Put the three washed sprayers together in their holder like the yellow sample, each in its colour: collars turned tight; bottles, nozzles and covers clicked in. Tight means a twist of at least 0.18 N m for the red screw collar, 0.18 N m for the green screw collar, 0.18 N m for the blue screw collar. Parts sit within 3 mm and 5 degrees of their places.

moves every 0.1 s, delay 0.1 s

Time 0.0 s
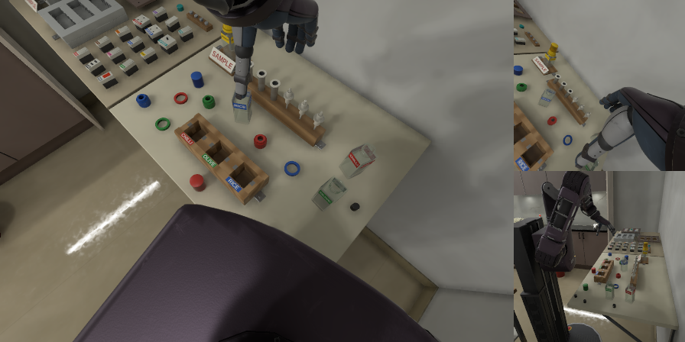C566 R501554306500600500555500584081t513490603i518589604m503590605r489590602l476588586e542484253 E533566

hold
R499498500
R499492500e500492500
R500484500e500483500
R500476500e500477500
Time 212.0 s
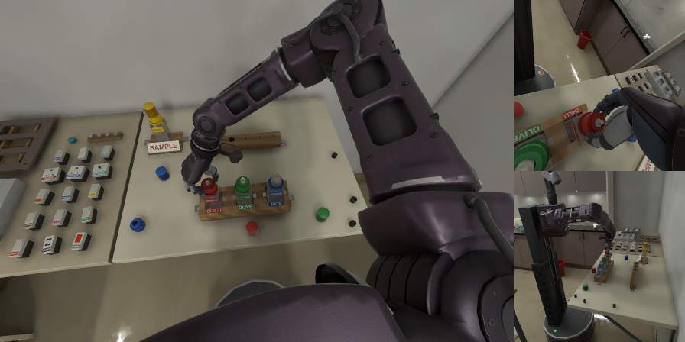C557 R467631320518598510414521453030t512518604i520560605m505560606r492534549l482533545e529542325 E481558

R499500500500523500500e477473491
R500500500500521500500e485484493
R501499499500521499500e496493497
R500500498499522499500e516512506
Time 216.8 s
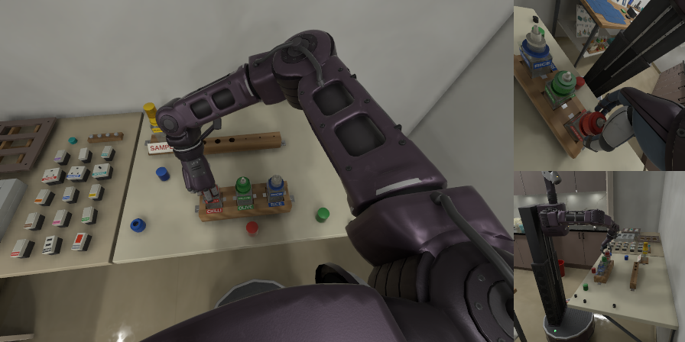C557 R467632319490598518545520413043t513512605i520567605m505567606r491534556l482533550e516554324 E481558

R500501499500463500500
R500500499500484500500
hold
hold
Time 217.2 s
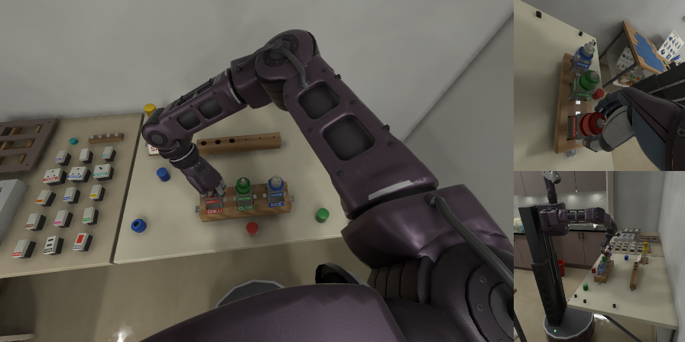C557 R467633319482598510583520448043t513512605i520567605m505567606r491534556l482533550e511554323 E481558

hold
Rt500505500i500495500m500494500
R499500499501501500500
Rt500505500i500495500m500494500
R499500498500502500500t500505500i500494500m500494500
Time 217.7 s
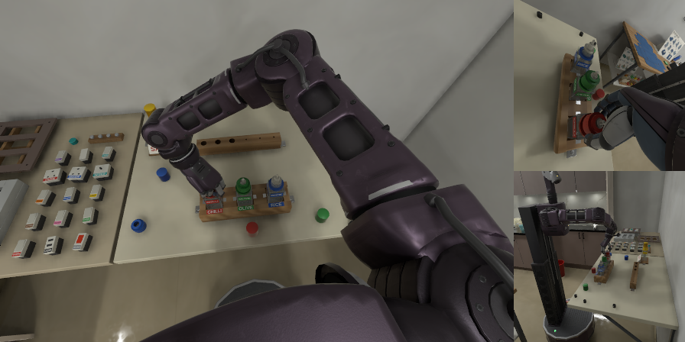C557 R467633319483598511583521448035t513515605i520563606m505563606r491534556l482533550e511554322 E481558

R500499498500504500500t500500499i500494500m500499500
R500499499500510500500t500501499i500499499m500498499
R499500498500528500500t500508498i499498499m500497498r500500499
R498500498500548500500t501514498i499496499m500494498r500500497l501500498
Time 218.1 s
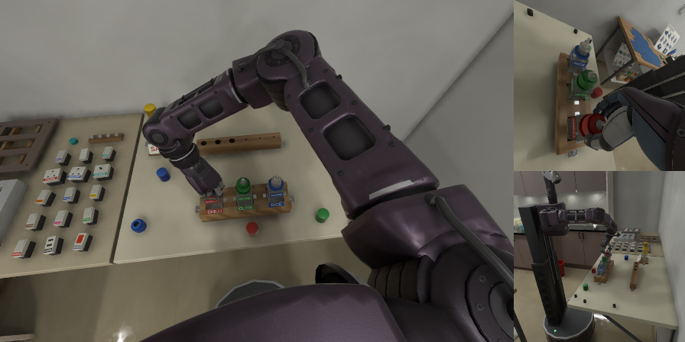C557 R467633319484598513577520439034t513515604i520561605m505561606r491534556l482533550e512554323 E481558

R498500498500559500500t502516497i499494499m500493498
R498499499500561500500i499493499e519489505
R498500499500562500500t502513498m500492498r500500498l501500498e524490505
R497500500501562500500r500500498
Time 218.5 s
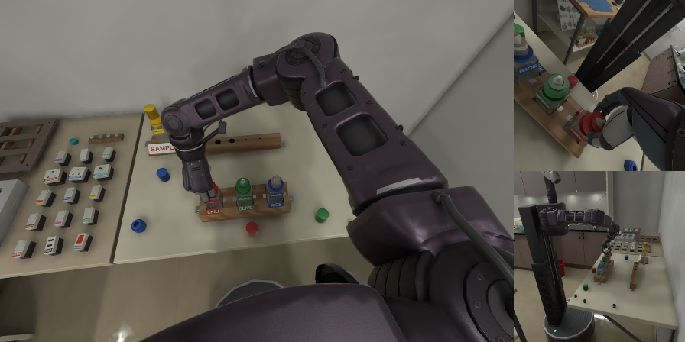C557 R467634319498598520510521403031t512518604i520561605m505561605r492534553l482533548e519556324 E481558

R498500500500562500500r500500498l500500498
R498499501500561500500e521483502
R498500501500562500500t502513497m500493498r500500498l500500498
R498500500501559500500e495458495
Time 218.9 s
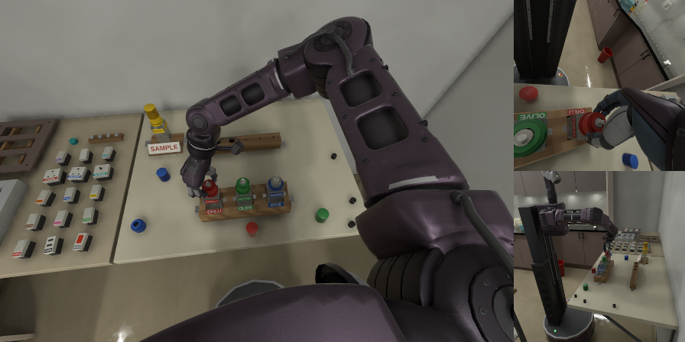C557 R467634319515598515433521429031t513517605i520561605m505560605r492534551l482533546e529552326 E481558

R499499499500546501500
R499499499500532500500r500501498l500501499
R499499500500523500500e477474491
R500499501500521500500e484483493
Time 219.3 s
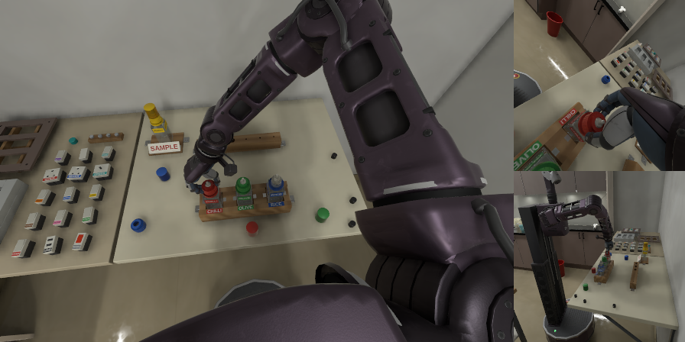C557 R467633319520598504404521482031t513518605i520561605m505560605r492534548l482534544e522534322 E481558

R500500499500520500500e497494498
R500500498499523499500e516513506
R499500498500534499500e541540514
R500500502501548500500
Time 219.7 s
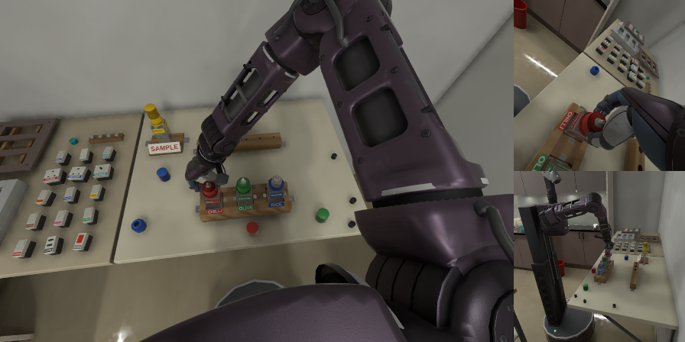C557 R467633319521598498403521507031t513518604i520561605m505560605r492534548l482534544e524535323 E481558

R502499504501558500500
R501500502501562500500
R500500500501563500500e490523501
R500500499500563500500e476510499
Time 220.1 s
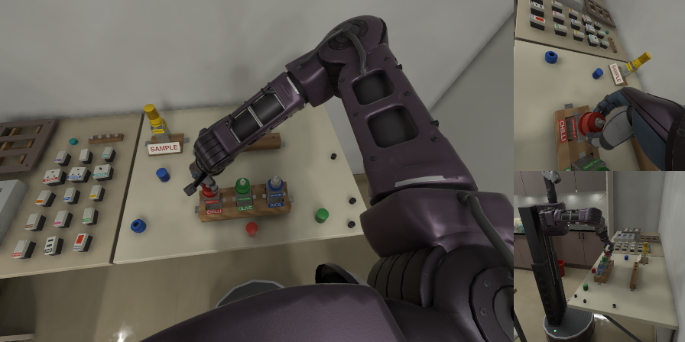C557 R467634320514598484436521574031t513517604i520561605m505560605r492534548l482534544e534551326 E481558

R501500499500562500500
R501500499500563499500
R502500498500563499500
R501500497500561499500
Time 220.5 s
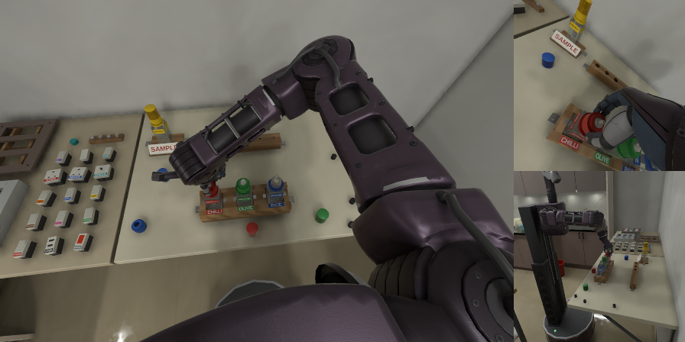C557 R467634319494598479525521594031t513517604i520561605m505560605r492534548l482534544e521556325 E481558

R500499498500543499500e461465489
R499499498500519500500
hold
hold
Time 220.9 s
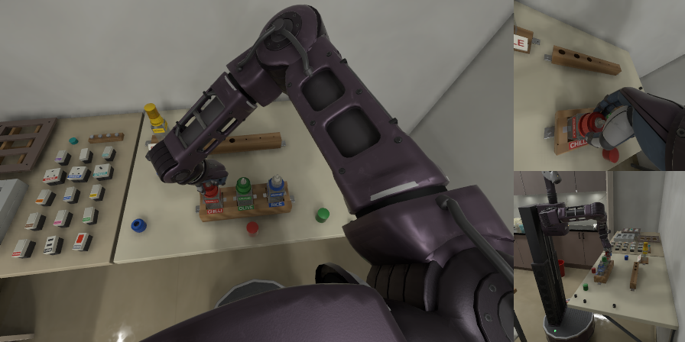C557 R468633320488598484559521578031t513517604i520561605m505560605r492534548l482534544e512547323 E481558

R500499500500500500500
hold
Rt501507499i500496499m500497499
Rt500499500i500499500m500499500
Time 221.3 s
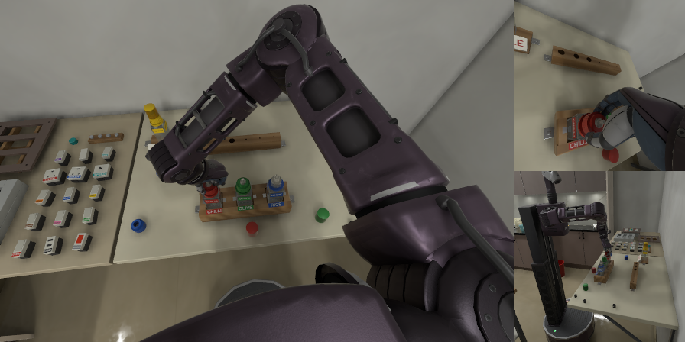C557 R467633320488598484559521578031t513518604i520561605m505560605r492534548l482534544e512547322 E481558

R499499499500487500500t500498500i500502500m500502500
R499500499500466500500t500496500i500504500m500504500
R498500499500450500500t500495500i500507500m500507500r500500502l500500501
R498500499500444500500i500505500r500500503l500499503e527501507
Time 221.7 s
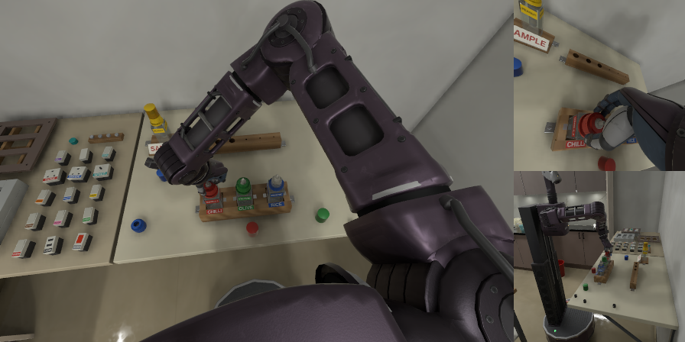C557 R467633320493598481533521592037t513514605i520564605m505563605r492534548l482534544e513546323 E481558

R498499499500442500500t500498500m500503500e534507508
R498499499500442500500r500501504l501498503
R498499498500443500500r500500503l501499502e530504504
R498499498500443500500r500500503l501499502e529506503
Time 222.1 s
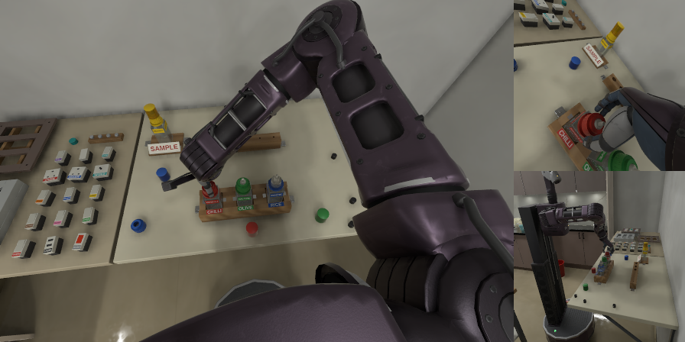C557 R467633320509598481457521588044t513511605i520568605m505567605r492535552l482532547e524546325 E481558

R499500497500443500500e525504502
R499500498500442501500r500500502l500500501
R499500498500447501500
R498499498500456500500e485476496
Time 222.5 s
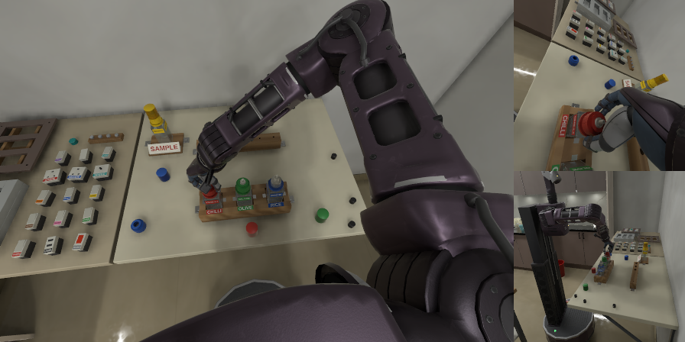C557 R467634319520598493407521532044t513511605i520568605m505567605r492534555l483532549e533547326 E481558

R498499498500463500500r500499501l500501501e487486497
R498499498501465501500e502507501
R499499498501462501500e519533505
R501500498500458500500e521546505
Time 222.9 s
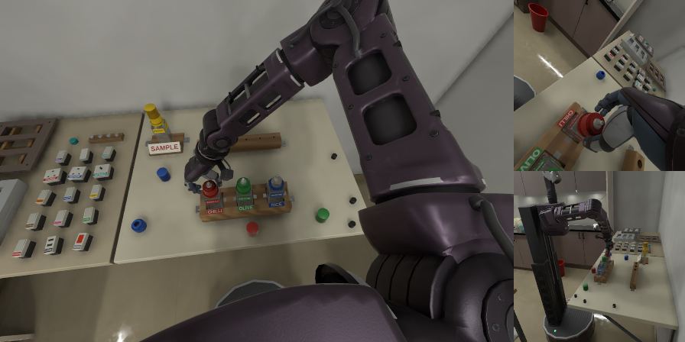C557 R467633319520598505404521481044t513511605i520568605m505567605r492534556l482533550e530541325 E481558

R502500498500453499500
R501500498500447500500
R500500497500443500500
R500500497500442500500e477511498
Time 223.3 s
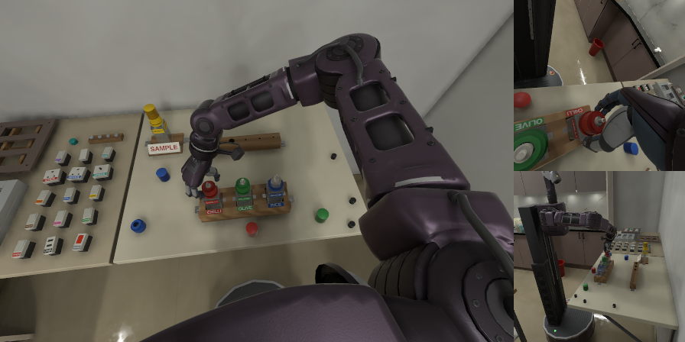C557 R467633319513598516437521425044t513511605i520568605m505567605r492533556l482533550e534557326 E481558

R501500498500442500500e472502497
R501499499501442500500e470494496
R501500499501442500500e468489495
R501500499500443500500e467484494
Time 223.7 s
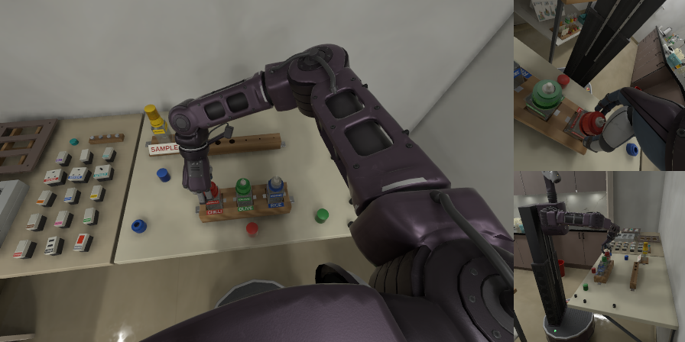C557 R467634319495598520519521404044t513511605i520568605m505567605r492533556l482533550e520559325 E481558

R501500500500443500500
R501499500500442500500
R501499500500454500500
R500499499500476500500
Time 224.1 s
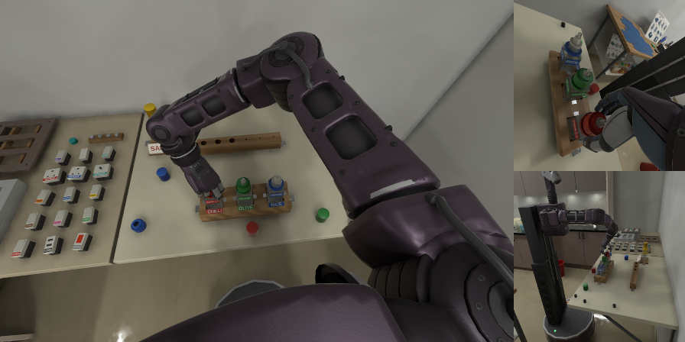C557 R467633319483598511580520443044t513511605i520568605m505567605r492533556l482533550e512555323 E481558

hold
hold
R500501498t500505500i500495500m500495500
R500501498501501500500
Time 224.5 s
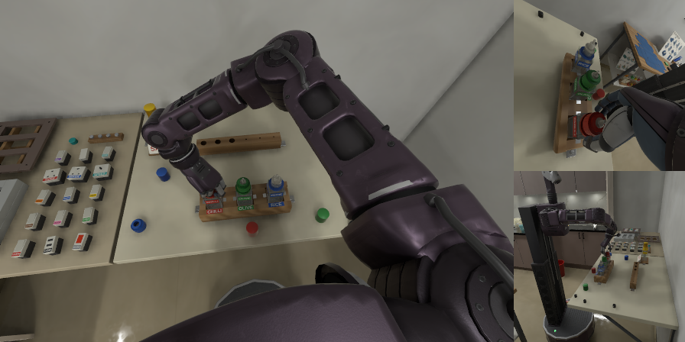C557 R467633319482598510583521449044t513511605i520567605m505567605r492533556l482533550e511554323 E481558

Rt500505500i500495500m500495500e491488497
R499500498500502500500t500505500i500495500m500495500
R499500498500504500500i500494500m500495500
R499500499500510500500t500501500i500499500m500499500
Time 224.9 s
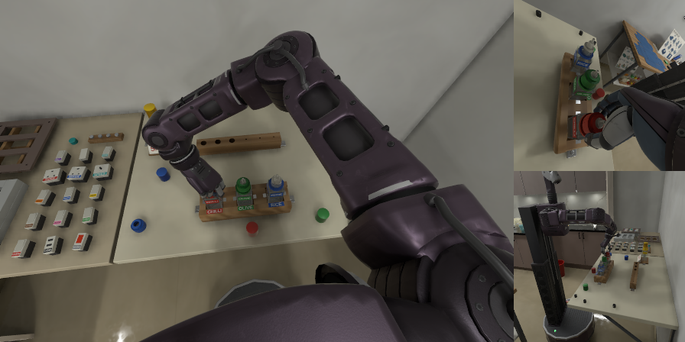C557 R467633319483598511582521446033t513516605i520561606m505561606r492533556l482533550e511555323 E481558

R499500499500527500500t501512498i499495499m500495498r500500498l500500499
R499500498500546500500t502523493i499491497m500491496r500500497l500500498
R498500498500557500500t503529490i498486496m499487495
R498500498500559500500r500500497l501500498e517488505
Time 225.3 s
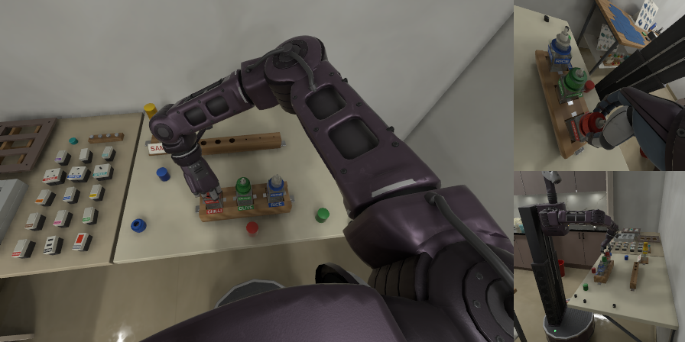C557 R467634319489598518552521417030t512518604i520561605m505561605r492533554l482533549e515556323 E481558

R498499499500559500500t504527491i498484496m499484495l501500498
R497499500501559500500r500500498
R498500500500560500500r500500498l500500498
R499500500500560500500e521483502
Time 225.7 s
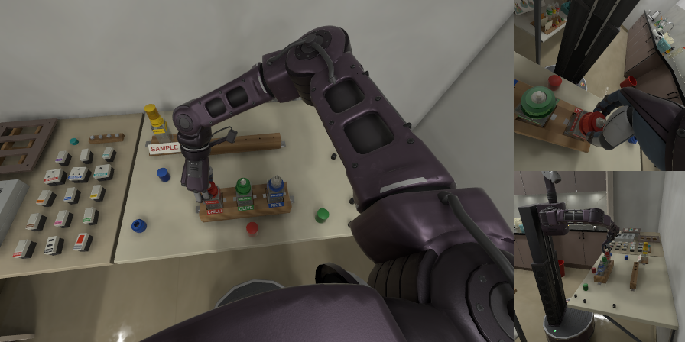C557 R467634319508598519464521409029t512519604i520560605m504560605r492533551l483533546e526554326 E481558

R499500501501559500500r500500498l500500498e518482501
R498499501501557500500e515482500
R499499500500545501500
R499499499500532500500t503528490r499501498l500501499
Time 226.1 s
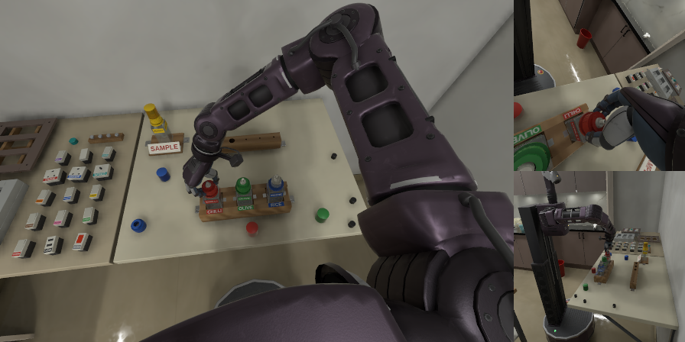C557 R467634319518598510415521452029t513519604i520560605m504560605r492533549l482533544e531548326 E481558

R499500499500526499500
R498500500500524499500
R500499500500523500500e474472490
R501499499500522499500e486485494
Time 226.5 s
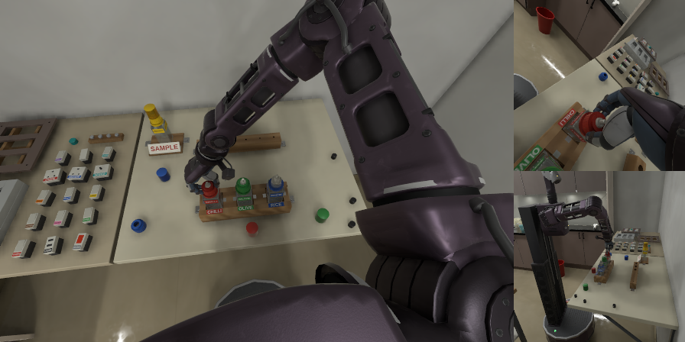C557 R467634319520598503403520486029t512519604i520560605m504560605r491534548l482534544e525538324 E481558

R500500498500521499500
R500500499500521500500e526524509
R500500501500521500500e528528509
R500500501500520500500e522527506
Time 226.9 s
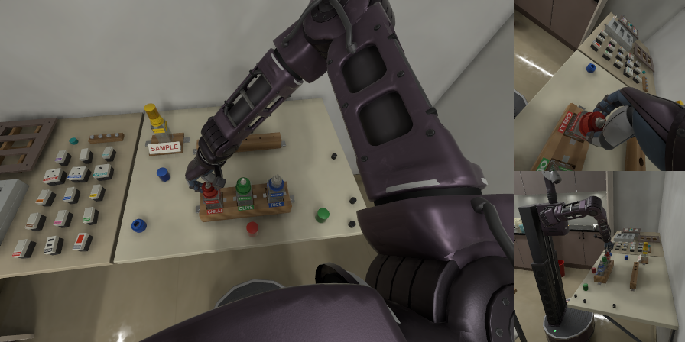C557 R467634319520598497403520514029t512519604i520560605m504560605r491534548l482534544e527538324 E481558

R500500500500520499500e518524504
R500499499500521499500
R500499499501521500500
R500500499501520500500
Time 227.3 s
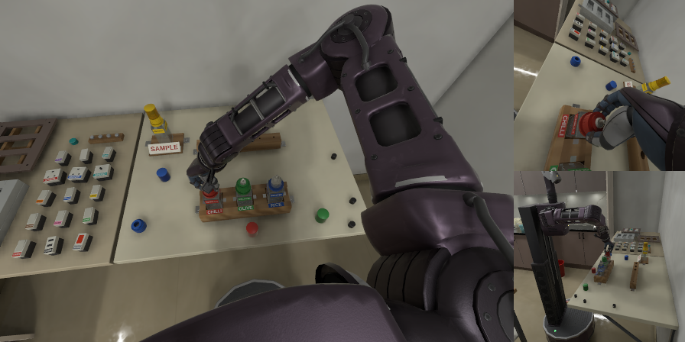C557 R467634319519598491411521541029t512519604i520560605m504560606r491534548l482534544e535548326 E481558

R500500499500520500500
R500500499500520499500
R500500499500519499500
R500500499500520499500
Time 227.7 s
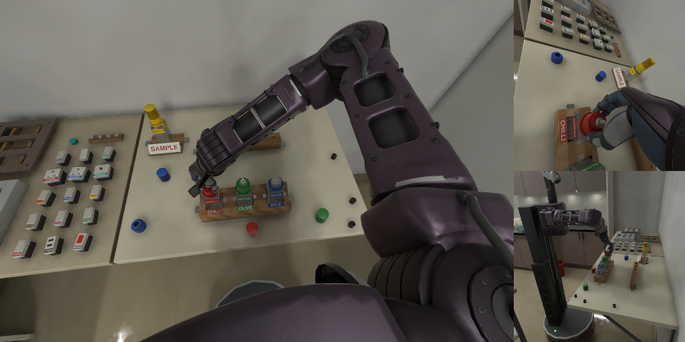C557 R467634319515598487425520564029t511519604i520560605m505560606r491534548l482534544e535553326 E481558

R500500499500520500500t507528490m500485494r500501499l500501499e494504500
R500500499500520500500
R501500499500519499500
R500500499499515499500
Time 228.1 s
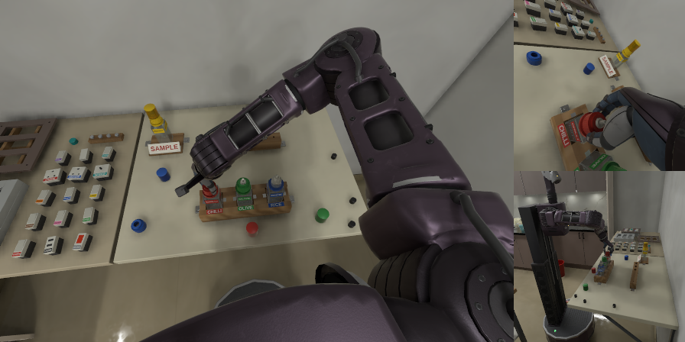C557 R467634319511598483445520581029t512518604i521560605m505560605r491535547l482535543e533555326 E481558

R500499499500510499500e495499500
R500499499500507500500e495495500
R500500499500507500500t509528490r500501500
R500500499500507500500
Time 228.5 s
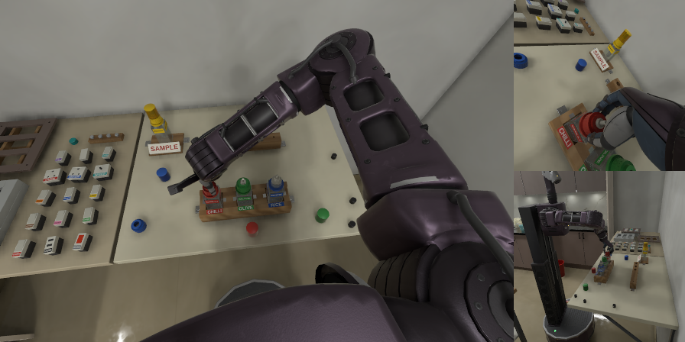C557 R467634319508598482457520588029t509518604i521559605m505560605r491535547l482535543e532555326 E481558

R500500499500507499500
R500500499499507499500
R500500499500499500500t511529490i497486496
hold
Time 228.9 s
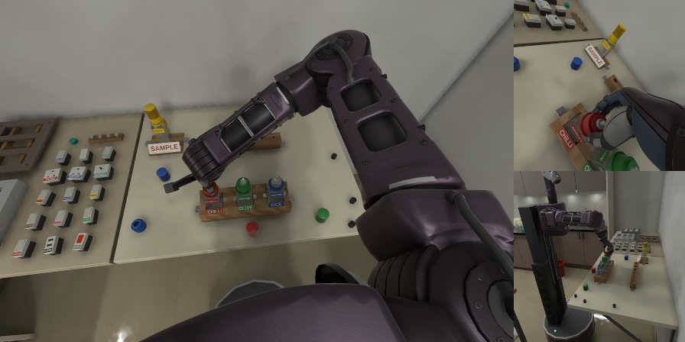C557 R467634319507598481465520591029t510518604i521559605m506561605r492536547l482535543e530556326 E481558

hold
hold
hold
R500499499500500500500t507521494i498490497m500489496
R500499499500496500500t502506499i499497499m500497499
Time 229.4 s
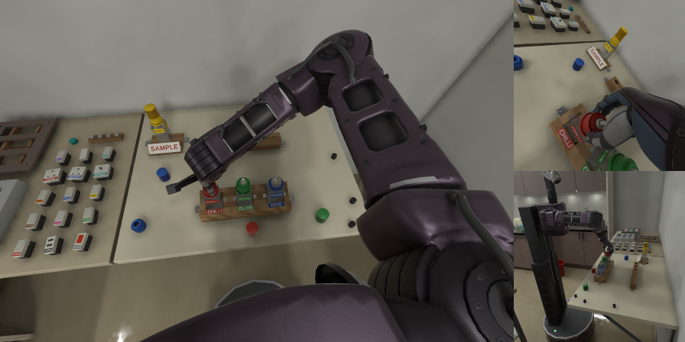C557 R467634319507598482461520590029t512518604i521559605m505560605r492536547l482535543e531556326 E481558

R499499499500477499500t500499500i500501500m500501500
R498499498500457499500t500497500i500503500m500503500e509485500
R498499498500444500500t499494499i500505500m500505500
R498499497499443500500t500493500i500508500m500508500r500498502l501498502e499473498
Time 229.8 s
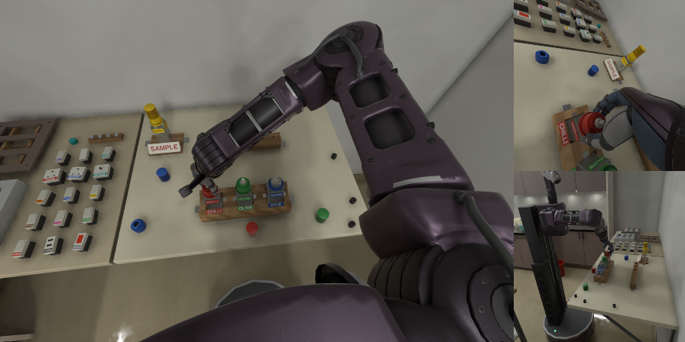C557 R467634319515598486429520568035t512515605i521562605m506562605r492536547l482535543e533553326 E481558

R499499497500451500500t500495500i499506500m500504500r500498505l500498505
R498499498500461500500t501499500i499502500r500499504l500499503
R499499498500467500500r500500503l500500502
R499499499501468500500r500500502l500500501e485486497
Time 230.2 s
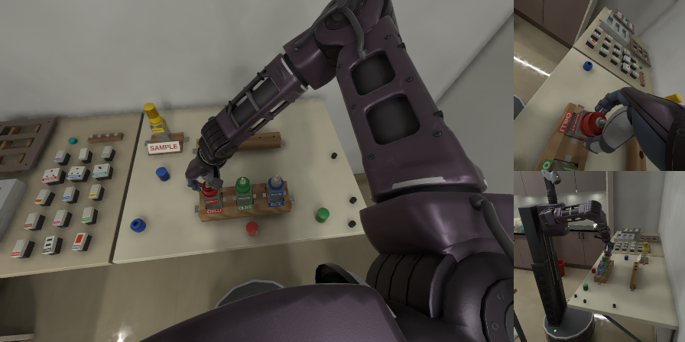C557 R467633319520598497403521512045t512510604i520568605m506568605r492534551l482533546e531542325 E481558

R498499499501468500500t500501500e503508502
R499499498500468500500r500500502l500500501e519531506
R501499497499467500500l501500501e522538505
R501499498500475500500r500500502l501500501
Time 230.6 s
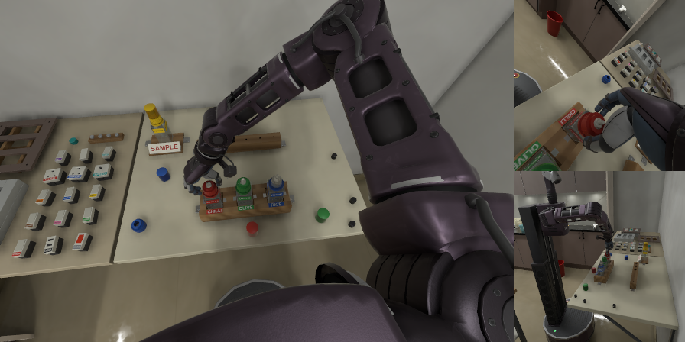C557 R467634319520598507407521469044t513511604i520567605m506567605r492534553l482533547e531545325 E481558

Rr500500502l500500501
Rl500500501
Rl500500502
hold
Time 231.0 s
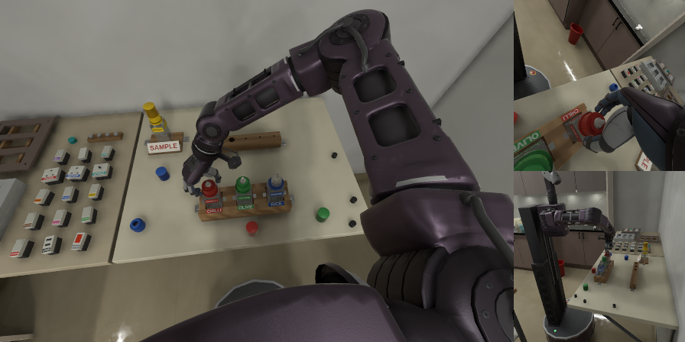C557 R467632319518598510413521454044t513511604i520567605m506567605r492534555l482533549e534550326 E481558

hold
R500500499t500502500i500498500m500498500
R501500499t500505500i500495500m500495500
R500500499500501500500
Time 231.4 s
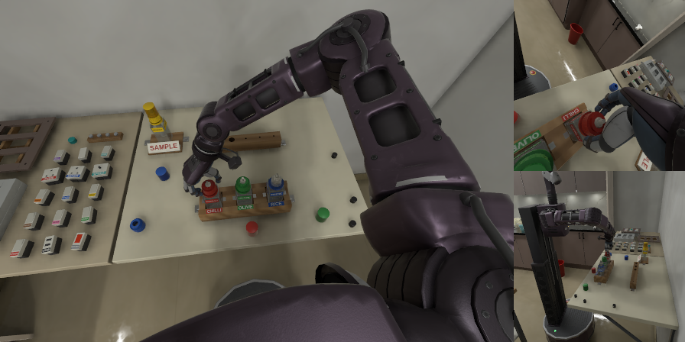C557 R467632319518598510413521454042t513512604i520566605m506567605r492534556l482533550e534550326 E481558

R500500499500502500500t500505500i500495500m500495500
R499500499500504500500t500504500i500495500m500495500
R499499499500507500500t500501500i500495500m500495500
R499499499500512500500t500506499i500497499m500497499e502497500
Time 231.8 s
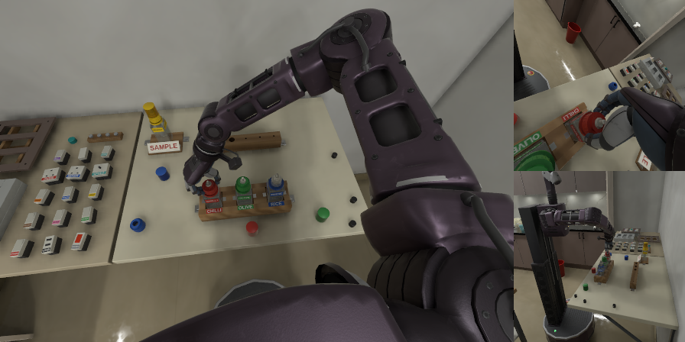C557 R467633319518598509412520458033t513516604i520561606m506561605r492534556l482533550e534549326 E481558

R500500499500517500500t501519495i499493498m499493497r500500498l500500498e504499500
R500500499500519500500t503531490i498488497m499488495l501500498e505501500
R499500499500520500500t504532489i498486496m499485494r500500497e505501500
R499499500500520500500t506531489i498484496m499483494l501501498
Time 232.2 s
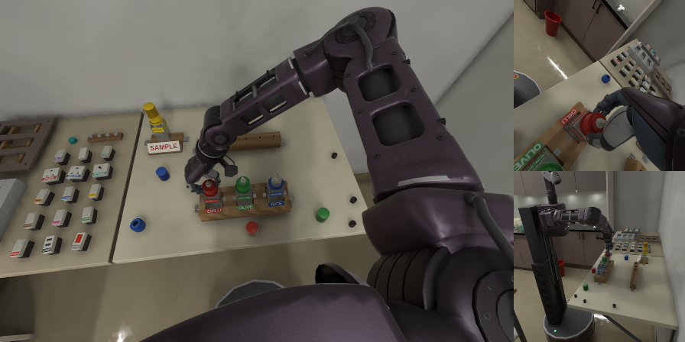C557 R467633319520598503404520482029t510519604i520560605m505562605r492534554l482533548e536549326 E481558

R499499501500521499500r500500498
R499500501501521499500t510531489m499482494r500500498l500500498
R499500501501520499500r500500498l500500498
R500500501501515499500t514531488r500500498
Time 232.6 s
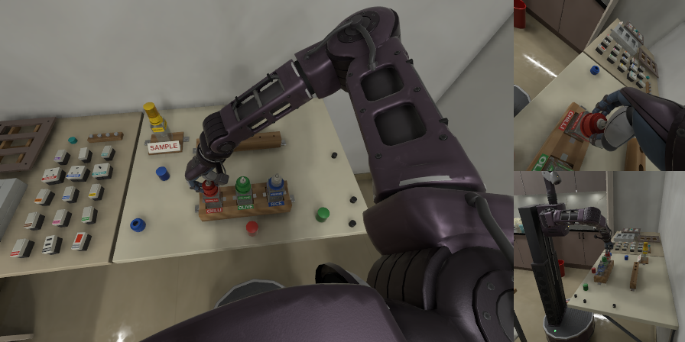C557 R467633319520598499402520506028t505519604i521557605m505561605r492534551l482534546e537549326 E481558

R499500500500499500500
Rt518531488r500500498l500500498
R500500500
hold
